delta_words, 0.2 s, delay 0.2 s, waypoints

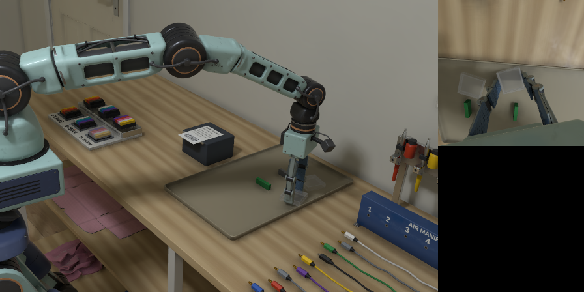R 244 740 1226, 1 100 0, -50 0 -86, 55. Base. Camera 1533, 3 45 89, 100 -6 0

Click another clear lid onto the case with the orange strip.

R left 8 up 50 away 5 close 8 B500500500
